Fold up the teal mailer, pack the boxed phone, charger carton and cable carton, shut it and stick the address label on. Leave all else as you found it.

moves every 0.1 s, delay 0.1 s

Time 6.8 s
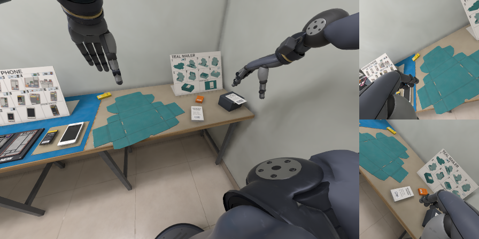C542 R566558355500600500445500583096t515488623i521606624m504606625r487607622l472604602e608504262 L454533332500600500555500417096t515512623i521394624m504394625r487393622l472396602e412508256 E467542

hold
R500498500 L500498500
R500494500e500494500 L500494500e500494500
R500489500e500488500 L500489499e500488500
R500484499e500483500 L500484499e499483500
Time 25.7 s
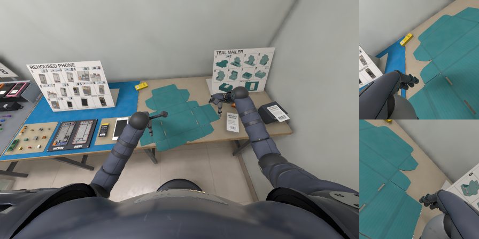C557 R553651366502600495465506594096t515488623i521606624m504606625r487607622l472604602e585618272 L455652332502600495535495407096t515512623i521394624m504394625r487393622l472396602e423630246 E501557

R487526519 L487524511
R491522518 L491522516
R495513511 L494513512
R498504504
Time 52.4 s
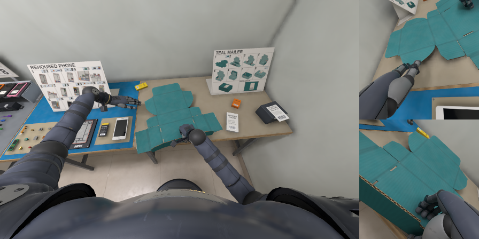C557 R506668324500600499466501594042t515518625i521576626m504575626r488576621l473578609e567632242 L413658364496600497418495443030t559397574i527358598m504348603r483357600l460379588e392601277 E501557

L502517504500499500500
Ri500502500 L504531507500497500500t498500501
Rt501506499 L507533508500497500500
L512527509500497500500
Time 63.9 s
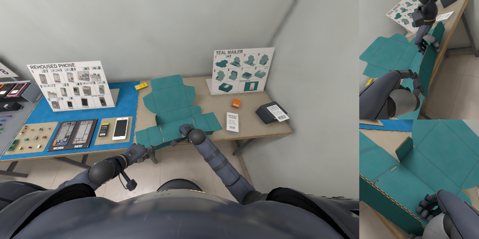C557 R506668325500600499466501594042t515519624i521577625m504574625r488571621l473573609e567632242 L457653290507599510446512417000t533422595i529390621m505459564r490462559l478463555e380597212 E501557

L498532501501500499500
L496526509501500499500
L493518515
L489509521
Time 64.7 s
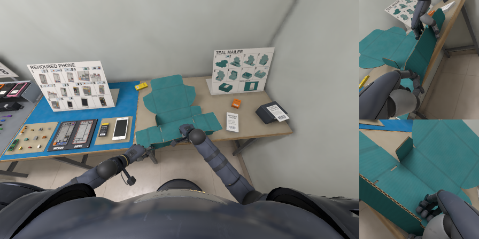C557 R506668325500600499466501594042t515519624i521577625m504574625r488571621l473573609e567632242 L451670298510598514444517419000t533422595i529390621m505459564r490462559l478463555e379599219 E501557

L506496535497514503500
L510496533496516504500
L516496528495516505500
L520495523495516506500i500498500
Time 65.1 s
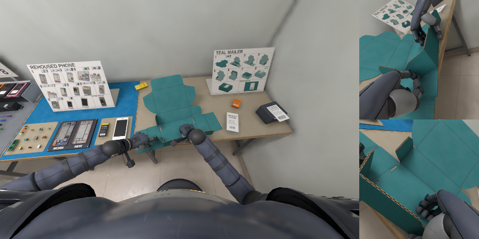C557 R506668324500600499466501594041t515519624i521577625m504574625r488571621l473573609e567632242 L453669312508599509429512431000t533422595i529391622m505459564r490462559l478463555e375596243 E501557

L524493518494515507500
L527493512494514509500
L529494506495514509500i500498499
L527497498497514506500i500497499
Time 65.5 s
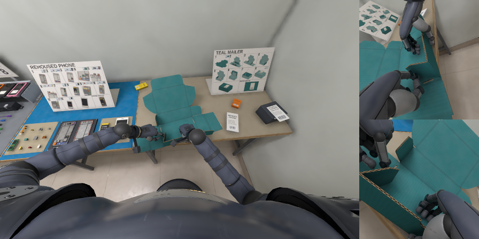C557 R506668324500600499466501594041t515519624i521577625m504574625r488571621l473573609e567632242 L461667319500600500415500447000t533422595i528391622m505459564r490462559l478463555e382599262 E501557

L524499493498513502500
L517501491499509500500i501498499
L510500493500505500500i501500499
L503495498
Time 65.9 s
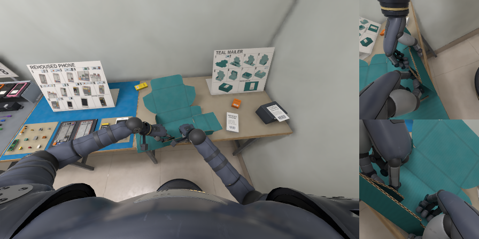C557 R506668324500600499466501594041t515519624i521577625m504574625r488571621l473573609e566632242 L473665317492600497406491466000t533422595i528388621m505459564r490462559l478463555e388602269 E501557

L498488504
L493478508i501500500
L490470510
L488464509i501501501
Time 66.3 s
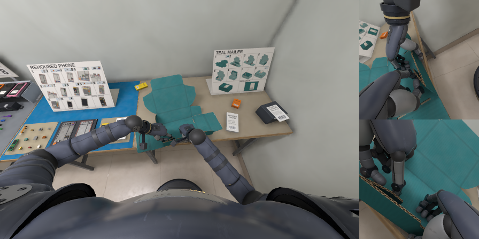C557 R506668324500600499466501594042t515519624i521577625m504574625r488571621l473573609e566632242 L472660318492600498406491467000t533422595i529389620m505459564r490462559l478463555e387600270 E501557

L488464506
L492478503i500501501
L497493502i499501500
hold
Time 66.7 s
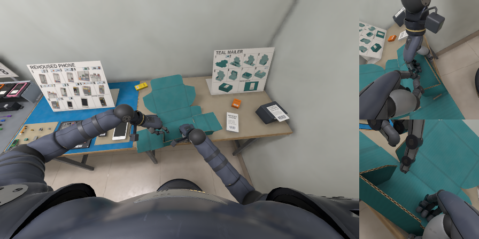C557 R506668324500600499466501594042t515519624i521577625m504574625r488571621l473573609e567632242 L467646320492600498406492467000t533422595i530390621m505459564r490462559l478463555e382594271 E501557

hold
hold
hold
hold
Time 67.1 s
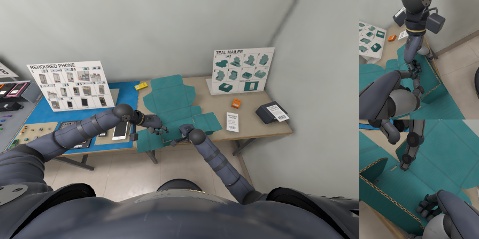C557 R506668324500600499466501594042t515519624i521577625m504574625r488571621l473573609e566632242 L467646320492600498406491467000t533422595i529391621m505459564r490462559l478463555e382594271 E501557

L484503487502494496500
L467506473504487492500
L460507467506485491500
R501509497 L463507468506485491500
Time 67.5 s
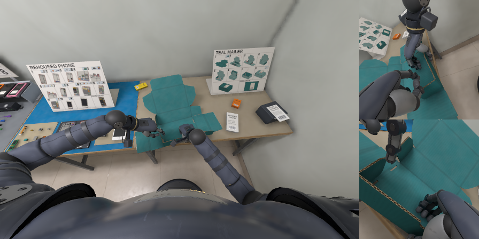C557 R506668324500600499466501594042t515519624i521577625m504574625r488571621l473573609e566632241 L460647314498600500409498458000t533422595i529390621m505459564r490462559l478463555e374589261 E501557

L468507472505487492500
L472507476505488492500
L477507481504490493500
R501510497 L484508486503493494500
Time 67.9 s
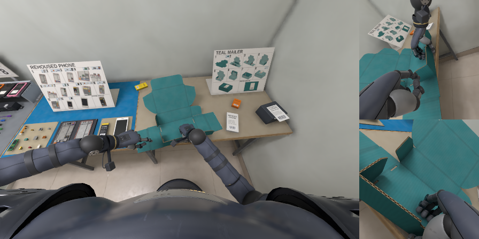C557 R506668325500600499466501594042t515519624i521577625m504574625r488571621l473573609e566632242 L448650303508599509419511442000t533422595i529390621m505459564r490462559l478463555e364570243 E501557

L489508491503495496500
L491509491503496496500
L491509491503496496500
L488513489504495495500
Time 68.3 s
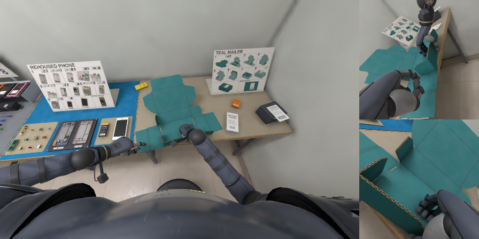C557 R506668324500600499466500594042t515519624i521577625m504574625r488571621l473573609e566632242 L441653297516597516427523435000t533422595i529390621m505459564r490462559l478463555e362566235 E501557

L483522487507492493500
L478530485510491491500e531542427
L478535485512491490500e543546429
L481538485512492490500e548546445
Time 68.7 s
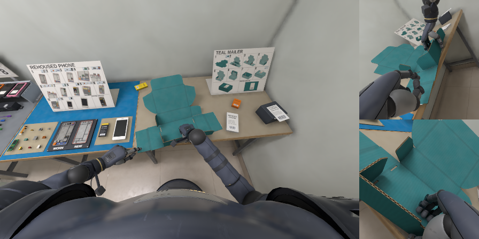C557 R506668324500600499466500594042t515519624i521577625m504574625r488571621l473573609e567632242 L434662292524593528438537431000t533422595i529390621m505459564r490462559l478463555e370578212 E501557

L485538489512493490500e547544465
L490538494510494492500e541541484
L497539501507496494500e533538501
L503535508504498496500e523533512
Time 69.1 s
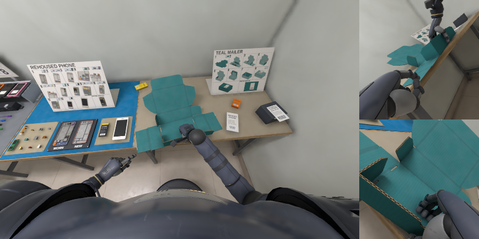C557 R506668324500600500466500594042t515519624i521578625m504574625r488571621l473573609e566632242 L427678287533582547452557434000t533422595i529390621m505459564r490462559l478463555e390597195 E501557

L508523516e513524516
L511509520500501500500
L512496520
L510483518500501500500
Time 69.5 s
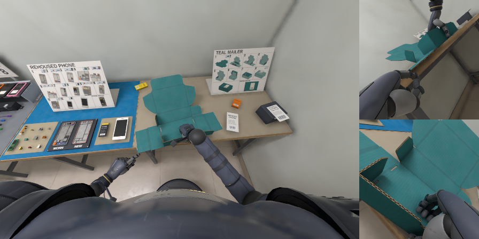C557 R506668324500600499466500594042t515519624i521577625m504574625r488571621l473573609e566632242 L430688292535579551455562436000t533422595i529390621m505459564r490462559l478463555e397608201 E501557

L506468513500503500500
L505457511499505501500
L510454513499507501500i500499500
L517457515499508500500
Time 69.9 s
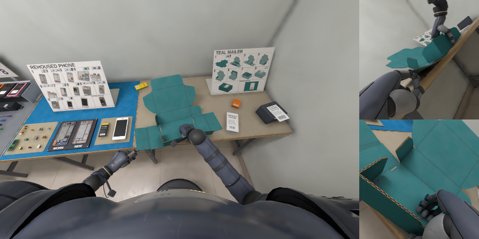C557 R506668324500600500466500594042t515519624i521578625m504574625r488571621l473573609e566632242 L433678298537579549453561437000t533422595i529391621m505459564r490462559l478463555e389602203 E501557

L523461517498509501500
L527465519497508502500
R502509498 L532469520497506503500
L535474519497503503500
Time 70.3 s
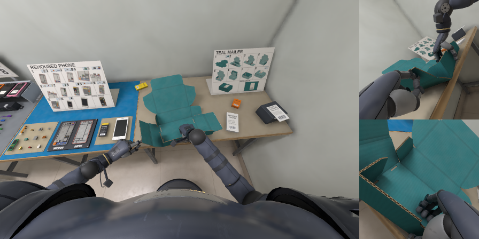C557 R506668324500600500466500594042t515519624i521577625m504574625r488571621l473573609e567632242 L443658305541581541443558442000t533422595i528391622m505459564r490462559l478463555e376592214 E501557

L537481518496497503500i501498499
L539488517496494504500i501497499
L539496515495496505500
L535506512492498507500
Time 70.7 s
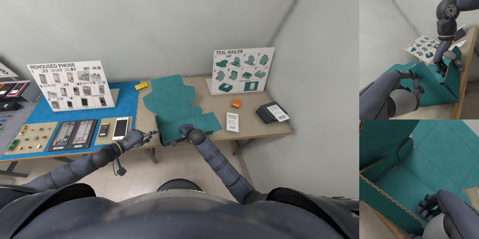C557 R506668324500600499466501594042t515519624i521578625m504574625r488571621l473573609e567632242 L457650312537585538441553439000t533422595i529391622m505459564r490462559l478463555e372592231 E501557

L527515509490499509500
L516515505491501508500i500497499
L504504501i500498499
L492493497500500501500i501498499
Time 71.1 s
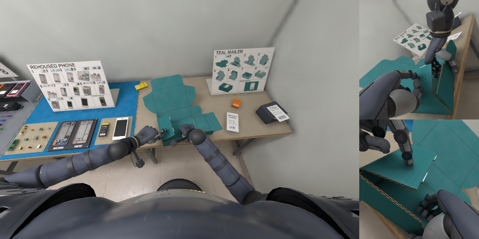C557 R506668324500600499466501594042t515519624i521577625m504574625r488571621l473573609e567632242 L470653316525593527437537432000t533422595i528389621m505459564r490462559l478463555e375595249 E501557

L479486494502500499500
L468485492502500498500i501501500
L462491490i501502500
L461499489501500499500i500503501
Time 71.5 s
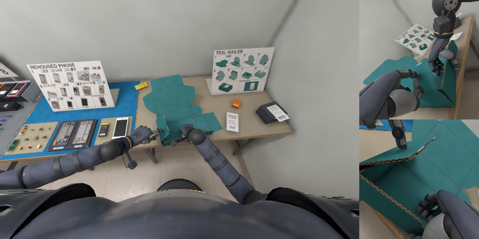C557 R506668324500600499466501594042t515519624i521578625m504574625r488571621l473573609e566632242 L464649314526593528437538432000t533422595i529386620m505459564r490462559l478463555e370587244 E501557

L464506490501500499500
L465510490i500502501
L463510489498500502500i500501500
L462508489495500504500
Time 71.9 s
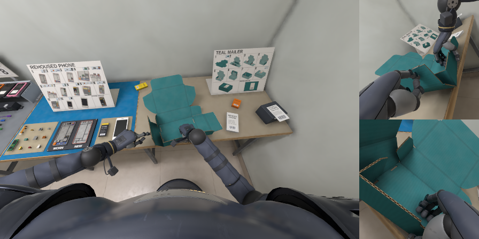C557 R506668324500600499466501594042t515519624i521578625m504574625r488571621l473573609e567632242 L446650308527592530438540433000t533422595i529390621m505459564r490462559l478463555e366577232 E501557

L475504493496501504500i499500500
hold
hold
hold
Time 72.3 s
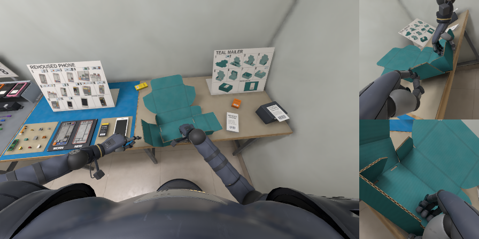C557 R506668324500600499466501594042t515519624i521577625m504574625r488571621l473573609e567632242 L435652304524594525436534431000t533422595i529390621m505459564r490462559l478463555e364570228 E501557

L500500501
Lt499505506i499500501m500501503
Lt497524521i497502502m500502519r500503511l500500502
Lt491559531i494506503m499478550r499493542l501503524
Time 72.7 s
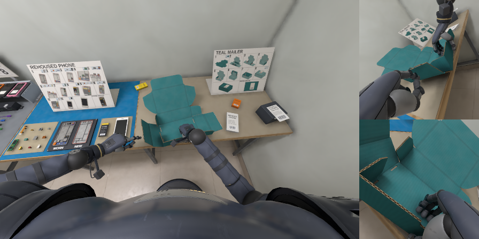C557 R506668324500600499466501594042t515519624i521578625m504574625r488571621l473573609e567632242 L435652304523594525436534431000t533423596i528390621m505460565r490462559l478463555e364570229 E501557

Lt488571524i494504502m499446556r498464560l498483549
Lt487560509m499436538r499436549l494444547
Lt490536498i498501501r500443521l493437525
Lt494520496i499500500m500479500r498469502l497455501
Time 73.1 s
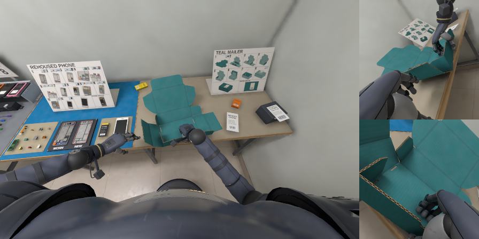C557 R506668324500600499466501594042t515519624i521578625m504574625r488571621l473573609e567632242 L435652304523594525436534431083t520498627i522394624m504406626r489418624l474430609e364570229 E501557

Lr499485498l499480493
Lr499491499l500491495
Ll500495497
hold
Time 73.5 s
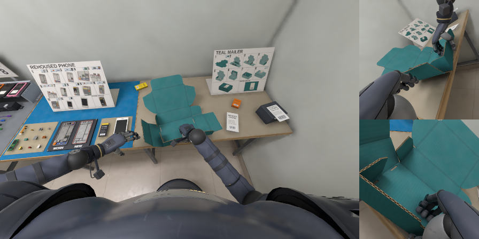C557 R506668324500600499466501594042t515519624i521578625m504574625r488571621l473573609e567632242 L435652304523594525436534431096t515512623i521394624m504394626r488394622l473400604e364570229 E501557

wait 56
R501508497e503499502 Lt500491501i500508501m500504499r500504500l500505502
R502506497t500502500i500498500m500502500r500503500l500503500e506498505 Lt500484501i500516501m500512499r500511500l500511505
R502504497t500496501i500502501m500506501r500509501l500508500e508498506 Lt500485501i500515501m500512500r500511500l500512504
R502501496t500491501i500505501m500508501r500512500l500508500e508498506 L500497503500498500500t499488500i500513500m500513500r500511499l499513502
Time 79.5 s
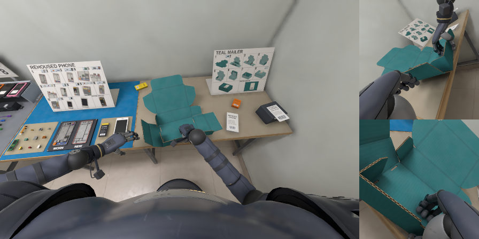C557 R506668324500600499466501594042t515520624i521578625m504575625r488571621l473574609e568632243 L435652304523594525436534431087t516504624i521403625m504399625r488399622l473406607e364570228 E501557

R502489494t500491500m500508500r500510500l500509500e506499504 L502481512498493501500t499487500i500513500m500513500r500511500l500511500
R503476492i500504500m500506500 L505464521495488501500t500486500i500512500m500512500r500511500l500508499
R503468492i500501500m500502500 L508460524495486501500t500488500i500512500m500512500r500512500l500508499
R504467491i500501500l500501500 L510465523495485502500t500490500i500507500m500512500r500512500l500505500
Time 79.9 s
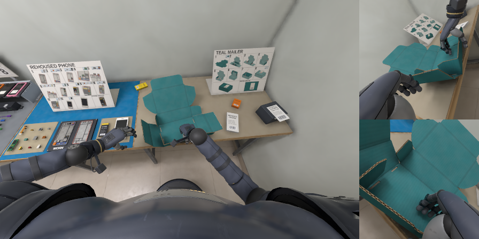C557 R507663321501600497466503594058t515511624i521583626m504584625r488584622l473585609e571631244 L436644309520595524443531424053t515487624i521421625m504416625r488414622l473421609e362563235 E501557

R510470493499500501500t500491500i500508500m500508500r500509500l500505499 L518477520495486502500t500498500i500505500m500511500r500512500l500505500e507538501
R518475497498501502500t500483500i500517500m500516500r500515500l500512496 L531489517495487501500t500498500i500503500m500505500r500505500e519576500
R527479500497502504500t500479499i500520499m500520500r500518500l500515494 L542497516495487501500t500501500i500501500m500499500r500505500e534591513
R538484505497502505500 L547499519495487502500t501494499i500503500m499500500
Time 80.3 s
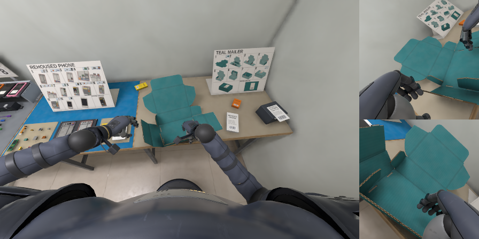C557 R512650319499600496467504594075t515502625i521593626m504592626r488592622l473591608e573631245 L444633318513597520460524411036t515480624i521429625m504429625r488427622l473427609e365576239 E501557

R546487509496502506500r500508500 L550502518495486502500t500499500i500501500
R549488509495503507500l499503499 L550506512494484502500t500493499i500504500m500503500
R548487508495503507500 L549509504494483502500t500500501i501500500
R547486507496503507500l499502499 L547511498494483502500i500499500
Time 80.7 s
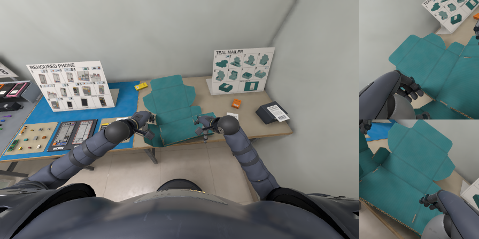C557 R527644321492599491470506595096t515488623i521604625m504606626r488606622l473602603e585627244 L462634324508599515476517404032t515477624i521430625m503428625r488430622l473428609e390611251 E501557

R538489506497502505500 L545513492494484502500t500502500e565530517
R519495503 L542515484495486502500e556522507
L538517476496487502500e548517496
R499500500500501500500 L533518468496488501500e542514488
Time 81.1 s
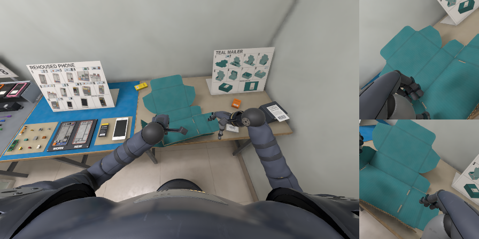C557 R544639324483598486472509596096t515488623i521604625m504606626r487607622l472604602e594623243 L482639322503600507500507400031t515476625i521430625m504430625r488430622l473428609e418626259 E501557

L525514470497492501500
L513507484498496501500
L504502497499499500500
hold
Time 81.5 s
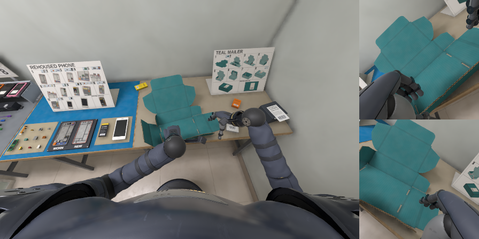C557 R545638324482597486473509596096t515488623i521604625m504606626r487607622l472605602e594623243 L495645310499600502516502401031t515476624i521430625m504430625r488430622l473428609e431630255 E501557

hold
L499500500
R500500499
R500500498 L500500499
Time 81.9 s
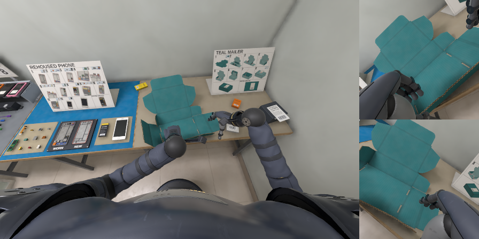C557 R545639324482597486473509596096t515488623i521604625m504606626r487607622l472605602e594623243 L496646310500600502516502401031t515476624i521430625m504430625r488430622l473428609e432630254 E501557

R500499497 L499500499
L499500499
hold
hold
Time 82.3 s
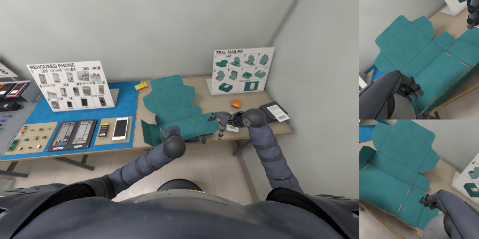C557 R545638323482597486473509596096t515488623i521604625m504606626r487607622l472605602e595623242 L495646310500600502516502401031t515476624i521430625m504430625r488430622l473428609e431630254 E501557

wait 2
Rt509506502i501506498m500502500
Rt538528501i502514494m500512498r500505498
Rt558558486i504529483m500521495r498512496l497505497
Rt549582466i505532476m500539482r497527486l493511492
